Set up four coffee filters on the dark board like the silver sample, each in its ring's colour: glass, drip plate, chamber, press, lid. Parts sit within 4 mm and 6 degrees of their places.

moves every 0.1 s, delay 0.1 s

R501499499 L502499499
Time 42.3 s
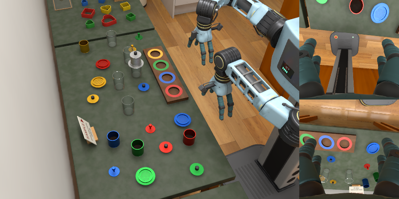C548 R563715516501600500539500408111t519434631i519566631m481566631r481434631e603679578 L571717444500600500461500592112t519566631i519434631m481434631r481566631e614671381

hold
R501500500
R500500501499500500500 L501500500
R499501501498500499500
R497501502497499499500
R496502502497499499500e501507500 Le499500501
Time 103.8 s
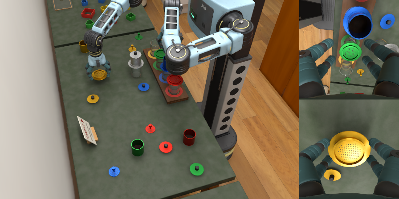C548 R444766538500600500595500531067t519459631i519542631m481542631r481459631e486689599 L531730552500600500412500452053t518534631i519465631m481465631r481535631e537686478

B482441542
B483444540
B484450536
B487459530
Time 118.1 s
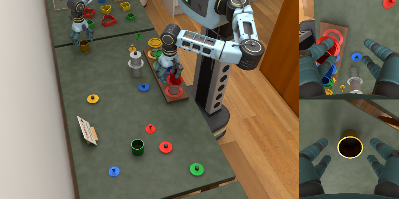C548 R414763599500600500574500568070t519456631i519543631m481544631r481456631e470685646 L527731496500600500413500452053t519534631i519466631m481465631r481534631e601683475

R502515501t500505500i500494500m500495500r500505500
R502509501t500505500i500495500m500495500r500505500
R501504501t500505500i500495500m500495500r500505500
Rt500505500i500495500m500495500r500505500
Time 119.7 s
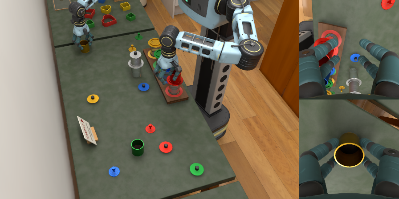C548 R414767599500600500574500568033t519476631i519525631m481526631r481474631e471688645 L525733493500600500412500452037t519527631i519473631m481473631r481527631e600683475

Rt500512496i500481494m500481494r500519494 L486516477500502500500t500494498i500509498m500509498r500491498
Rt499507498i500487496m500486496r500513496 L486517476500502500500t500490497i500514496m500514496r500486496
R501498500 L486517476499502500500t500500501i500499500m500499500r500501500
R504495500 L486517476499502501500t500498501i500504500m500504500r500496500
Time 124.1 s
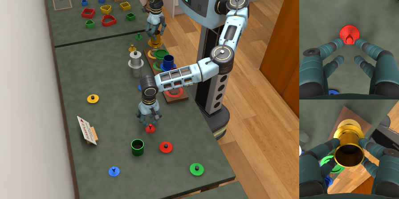C548 R515741585500600500566500575031t519477630i519524631m481526631r481475631e470673646 L506769462500600501408500462016t519516631i519484631m481483631r481517631e578696482

R501505501 L501504501t500495500i500505500m500505500r500495500
Lt500500499i500501500m500505500r500495500
Lt500501499m500505500r500495500
Lt500501500m500505500r500495500
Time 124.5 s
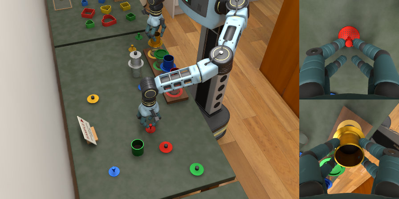C548 R515743585500600500566500575031t519477630i519524631m481526631r481475631e470673645 L506770462500600501408500462012t519514631i519486632m481489631r481511631e578696482

Lm500505500r500495500
Lm500505500r500495500
Rt500506499i500490498m500490498r500510498 Lt500496498i500508497m500506497r500495497
R500500501t500501500i500499500m500499500r500499500 Lt500491496i500516493m500512493r500488493
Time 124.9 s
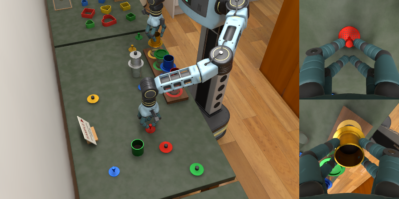C548 R515743585500600500566500575031t519477630i519525631m481526631r481474631e470673645 L506770462500600501408500462012t519514631i519486632m481493632r481507632e578696482

Rt500498500i500502500m500502500r500498500 L501498501t500487494i500521490m500517489r500483489
Rt500496500i500504500m500504500r500496500 Li500519491r500483491
R501497501t500491500i500509500m500509500r500492500 L502491502i500519491m500516491
R501492501t499490500i500509500m500509500r500492500 L503481504
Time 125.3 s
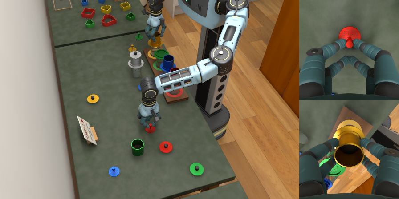C548 R515743585500600500566500575039t519473631i519528631m481529631r481471631e470673645 L506770462500600501408500462008t519513630i519488631m481495630r481505630e578696482

R501485501t499494500i500506500m500505500r500496500e501490501 L507469511
R500479501i500502500m500501500 L512459521500501500500
R495473504500499500500 L517453531500502500500
R487467508500498500500 L521453538
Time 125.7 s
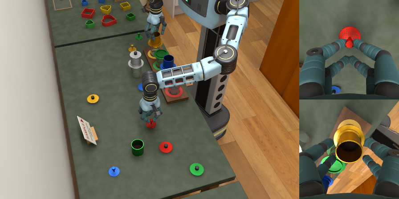C548 R515738585500600500566500575053t518465631i519535631m481535631r481466631e471670647 L508760466499600500407499462008t519513630i519488631m481495630r481506630e585691479

R476471512 L523455542500502499500
R465484517500498500500 L524458545500502499500
R459501519501498500500 L525460546
R458514521501497501500 L526462547501502499500
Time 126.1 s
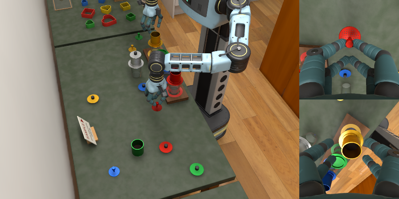C548 R506730589500600499564500577053t518465631i519535631m481535631r481466631e473669659 L515745480499600499407499464008t519513630i519488631m481495630r481506630e593687476

R460524520501497501500 L527463548501502499500
R464532518500497501500 L527464549501502499500
R470539515 L528466550501502499500
R477544512500498501500 L528468550501502499500
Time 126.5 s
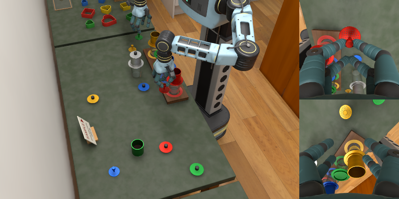C548 R493738595501600500562500579053t518465631i519535631m481535631r481466631e475674670 L524733495499600499406499466008t519513630i519488631m481495630r481506630e598683475

R483548509500497501500 L529474550501502499500e503490499
R489550506500497501500e499514498 L528481550501502499500e500491499
R494546504 L524492542501502499500
R497536502500498501500 L517503529
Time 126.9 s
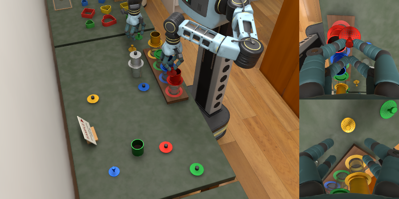C548 R487753597501600500559500580053t518465631i519535631m481535631r481466631e476679670 L533725512499600499405499468008t519513630i519488631m481495630r481506630e599680475

R499524502 L510509516
L505508507501501499500
hold
hold
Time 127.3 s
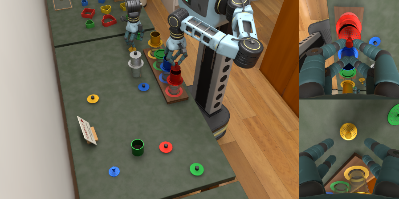C548 R486761598500600500558500581053t518465631i519535631m481535631r481466631e475681669 L536727517500600500405500469008t519513630i519488631m481495630r481506630e599681475

hold
hold
R501510500t500505500i500495500m500495500r500505500 L501504501
R501520499 L502509501
R501524500t500505500i500495500m500495500r500505500 L502515501
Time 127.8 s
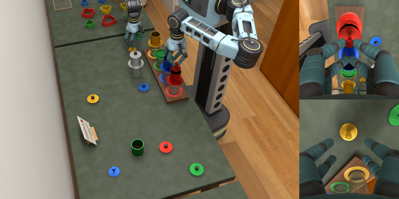C548 R486763598500600500558500581048t518468631i519533631m481533631r481467631e475682668 L536728517500600500405500470008t519513630i519488631m481495630r481506630e599682475

R501521500t500505500i500495500m500495500r500505500 L501518501
R501514500t500505500i500495500m500495500r500505500 L501520501
R501508500t500505500i500495500m500495500r500505500 L501521501
Rt500505500i500495500m500494500r500505500 L501517500
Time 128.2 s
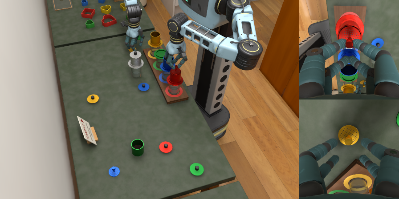C548 R486770598500600500558500581037t518474631i519527631m481527631r481473631e475684667 L536734518500600500405500470008t519513630i519488631m481495630r481506630e600684475

Rt500505500i500495500m500494500r500505500 L501512500
Rt500505500i500495500m500494500r500505500
R501500501t500505500i500495500m500494500r500505500
Rt500505500i500495500m500494500r500505500
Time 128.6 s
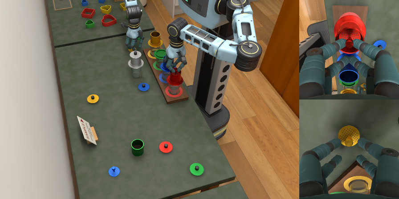C548 R486770597500600500558500581025t518480631i519521631m481521631r481479631e475685667 L536738517500600500405500470008t519513630i519488631m481495630r481506630e600685475

Rt500505500i500495500m500494500r500505500
Rt500505500i500495500m500494500r500505500
Rt500505500i500495500m500494500r500505500
Rt500505500i500495500m500494500r500505500
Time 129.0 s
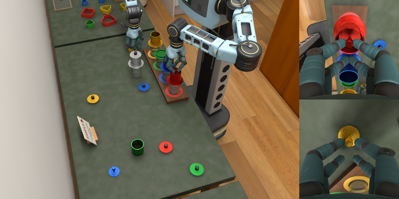C548 R486770598500600500558500581013t518486631i519516631m481514631r481484631e475685667 L536738517500600500405500470008t519513630i519488631m481495630r481506630e600685475

Rt501500500i500499500m500494500r500505500 Lt500492497i500514494m500512494r500488494
Rt500499500m500494500r500505500 L501499501t500498499i500504498m500503498r500497498
Rm500495500r500505500 L501498500t500501500i500499500m500499500r500501500
Rr500505500 L501496500t500503500i500497500m500497500r500503500
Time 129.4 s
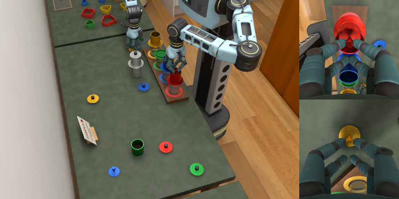C548 R486770598500600500558500581012t519486631i519515632m481507631r481490631e475685667 L536738517500600500405500470010t519513630i519487631m481494630r481506630e600685475

Rt500501500i500498500 L501494500
Rt500506498i500491497m500492496r500507497 L501491500
Rt500511495i500484493m500484491r500514492 L501487500i500499500m500494500r500506500
Rt500513494i500480490m500480488r500518489 L501481500t500499501m500494501r500506501
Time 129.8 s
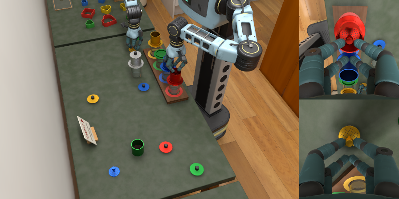C548 R486770598500600500558500581010t518488631i519514631m481505631r481493631e475685667 L536736517500600500405500470015t519516630i519485631m481491630r481509630e600684475

Rm500481489 L500478500t500500501i500499500m500494501r500506501
L501483501
Ri500481491
hold
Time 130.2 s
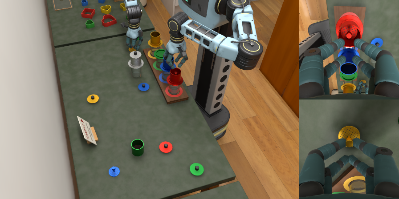C548 R486770598500600500558500581008t518489630i519513631m481504631r481493630e475685667 L536730517500600500405500470015t519516631i519484631m481485631r481515631e600682475

Lm500499500
hold
Lt500501500i500499500m500498500r500502500
L499497494t500507500i500493500m500492500r500508500
R500498500 L498494484m500493500
R501491500 L495497468
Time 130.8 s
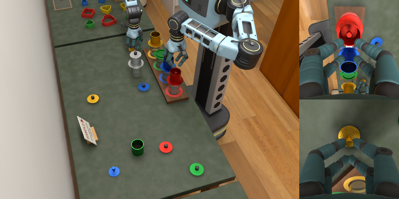C548 R486770598500600500558500581008t518489630i519513631m481504631r481493630e475685667 L536729516500600500405500470023t519520631i519481631m481481631r481519631e600682475

R501481500 L493505452
R502467500 L491513441
R503454499500499500500 L491519435500501500500
R506446498e501479507 L491523434
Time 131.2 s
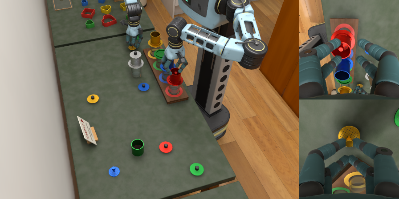C548 R487763597500600500558500581008t518489630i519513631m481504631r481493630e475682669 L533731501500600501405501470029t519523631i519477631m481477631r481523631e605683475

R509442496e501477503 L491526434499501501500
R515443494 L491527434
R520445492500499500500 L491528434498501501500
R527449489 L491529435
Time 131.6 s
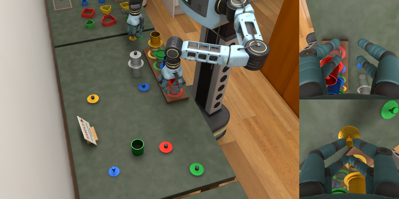C548 R490745596500600500558501582008t518489630i519513631m481504631r481493630e476674670 L530740479500600502404501471029t519523631i519477631m481477631r481523631e606685475

R534454485 L491530436e483507501
R541461482501499499500 L491531436e476507501
R546468479 L491532436499501501500
R550477478501498499500 L491532440
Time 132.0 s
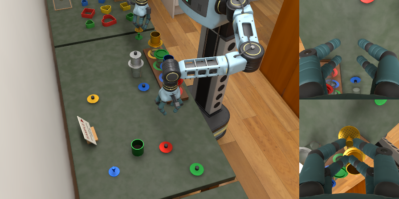C548 R501730591499600500557501582008t518489630i519513631m481504631r481493630e473668660 L526750457500600502404501471030t519523631i519477631m481477631r481523631e599687476

R552485477 L492532447498501501500
R544495481 L494529459
R532505487 L496525473498501500500
R519508494e500499479 L498517486
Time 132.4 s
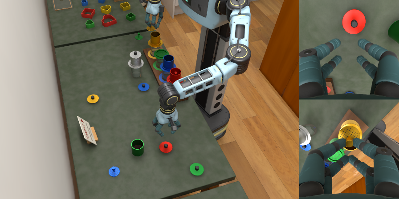C548 R516725583499600501556500583008t518489630i519513631m481504631r481493630e471664643 L524760440500600502404500472030t519523631i519477631m481477631r481523631e588691478

R509507498499500499500
hold
L500500501
hold
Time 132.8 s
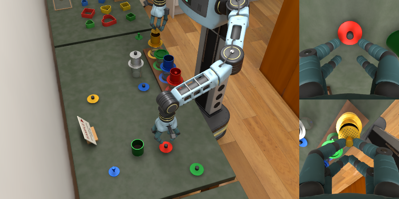C548 R519727582500600500556500583008t518489630i519513631m481504631r481493630e471664641 L523764437500600501404500473030t519523631i519477631m481477631r481523631e586692478

hold
R500504501 L500510501t500495500i500505500m500504500r500495500
R500509501 L500520501
R500515501 L500524501t500495500i500505500m500504500
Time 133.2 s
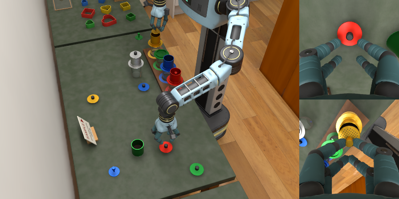C548 R519729582500600500556500583008t518489630i519513631m481504631r481493630e471664641 L523767437500600501404500473023t519519631i519480631m481480631r481520631e585693479

R500518501 L500521501t500495500i500505500m500504500r500495500
R500521502 L500515501t500495500i500505500m500504500r500495500
R501521502 L500509501t500495500i500505500m500504500r500495500
R501517502 Lt500495500i500505500m500504500r500495500
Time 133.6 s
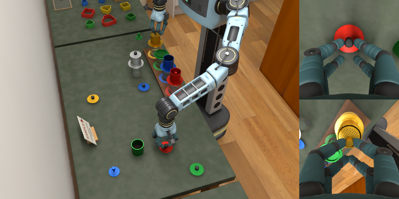C548 R519735582500600500556500583008t518489630i519513631m481504631r481493630e471668640 L523773437500600501404500473013t519514631i519485631m481484631r481515631e583696480

R501512501 Lt500500499i500500499m500504500r500495500
Lt500501499i500500499m500504500r500495500
Lm500504500r500495500
Lm500504500r500495500
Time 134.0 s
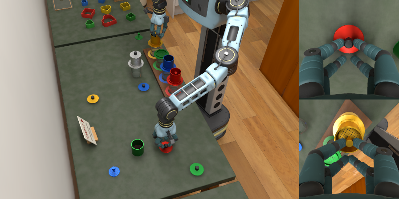C548 R519738582500600500556500583008t518489630i519513631m481504631r481493630e471669639 L523773437500600500404500473014t519514631i519484631m481488631r481509631e583696480

Lt500501500i500499500m500504500r500495500
Lm500504500
Lm500504500
R500499501t500506498i500490496m500490495r500509496 Lm500501499
R500498501t500501500i500501500m500501500r500501500 Lt500496499i500507498m500508496r500491496
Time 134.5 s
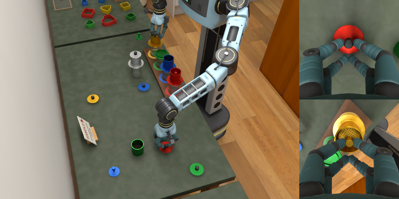C548 R519738582500600500556500583008t518488630i519513631m481504631r481493630e471669639 L523773437500600500404500473014t519514630i519484630m481492631r481506632e583696480

R500497501t500498500i500502500m500502500r500498500 Lt500491497i500515495m500515493r500484492
R500496501t500496500i500504500m500504500r500496500 Lt500489495i500519492m500518490r500481489
R500494501 Li500517493
R500490502m500503500r500496500 Lt500489496i500517493m500518491
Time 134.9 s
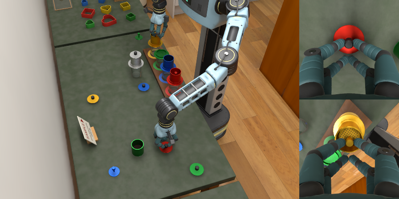C548 R519737582500600500556500583016t518485631i519517631m481508631r481490631e471669640 L523773437500600500404500473010t519513630i519486630m481493630r481504631e583696480

R500485502i500499500m500508500r500495500
R500479501
R501480501r500497500
R501486501
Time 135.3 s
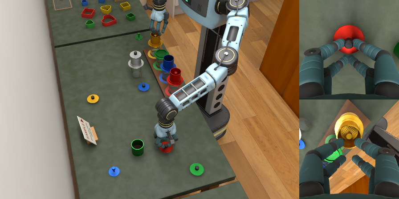C548 R519731582500600500556500583016t518484631i519516631m481515631r481485631e471666641 L523773437500600500404500473010t519512630i519486630m481493630r481504631e582696480

hold
Rr500499500
hold
hold
L501490502
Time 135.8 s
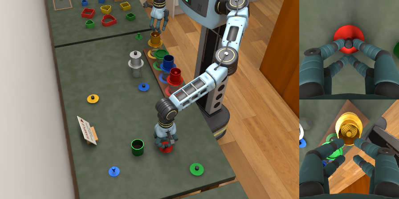C548 R519730582500600500556500583015t518484631i519516631m481516631r481484631e471665641 L523773437500600500404500473010t519512630i519486630m481493630r481504631e583696480

L501478501
L501462501
L501451501
L501444502
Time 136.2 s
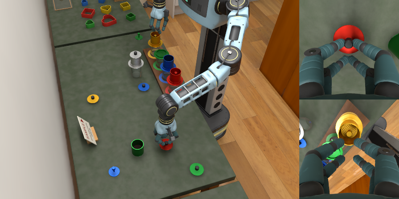C548 R519730582500600500556500583015t518484631i519516631m481516631r481484631e471666641 L523763437500600500404500473010t519512630i519486630m481493630r481504631e586692478

L500442502
L500441502
L501441501
L501442501
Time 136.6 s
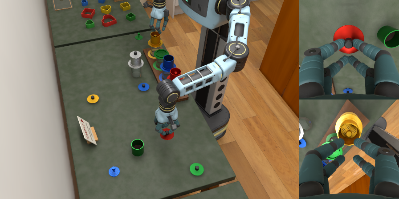C548 R519730582500600500556500583015t518484631i519516631m481516631r481484631e471666641 L523744437500600500404500473010t519512630i519486630m481493630r481504631e589685477

L501445501
L500459502
L500475502
hold
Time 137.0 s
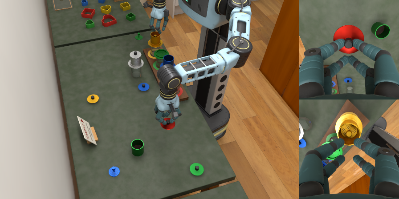C548 R519730582500600500556500583015t518484631i519516631m481516631r481484631e471666641 L523729437500600500404500473010t519512630i519486630m481493630r481504631e589680476

hold
hold
hold
B501503501
B505511503
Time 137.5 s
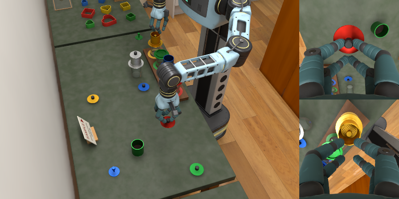C548 R519730582500600500556500583015t518484631i519516631m481516631r481484631e471666641 L523729437500600501404500473010t519512630i519486630m481493630r481504631e589680476

B511523507
B516535511
B520544514
L503502496 B523551516
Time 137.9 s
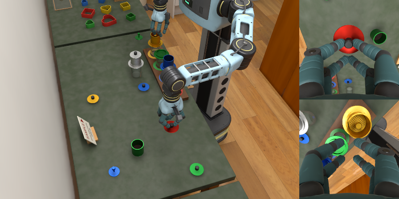C548 R521730569500600500554500584015t518484631i519516631m481516631r481484631e472666622 L529728424500600500404500470010t519512630i519486630m481493630r481504631e595680461

B525556518
B526558519
B525556518
B523552516
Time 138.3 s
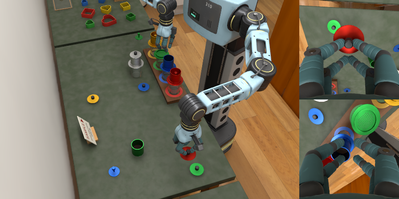C548 R527730538500600500549500587015t518484631i519516631m481516631r481484631e476665589 L543729394500600501406500465010t519512630i519486630m481493630r481504631e607680435

B520545514
B517536512
B512525509
B506514505
